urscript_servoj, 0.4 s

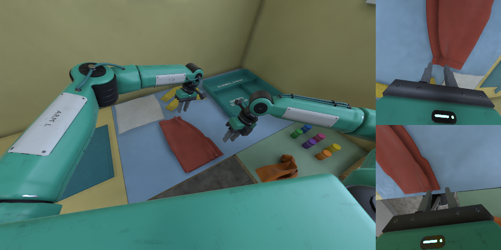R joints 70 70 -81 130 92 -74 -132, 405 -243 87, -8 31 -95, 17 -93 -32, 35. L joints 93 -4 -108 61 -79 93 -90, 627 -50 82, -13 28 -95, -43 84 31, 30. Torso joints 560. Base. Head -8 52. Camera 130 -13 583, 61 -8 -79, -14 -99 0
servoj([1.2201, 1.2139, -1.4105, 2.2764, 1.6017, -1.2874, -2.3060]) # right
rq_move(173) # right
servoj([1.6167, -0.0691, -1.8878, 1.0590, -1.3872, 1.6303, -1.5715]) # left
rq_move(186) # left
set_torso([0.560])
set_base([0.000, 0.000, 0.0000])
set_head([-0.1381, 0.9068])

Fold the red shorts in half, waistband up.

servoj([1.2496, 1.1831, -1.3960, 2.2559, 1.5552, -1.3336, -1.9928]) # right
rq_move(159) # right
servoj([1.6277, 0.0196, -1.8843, 1.1418, -1.3393, 1.5609, -1.3017]) # left
set_base([0.000, 0.000, -0.0001])
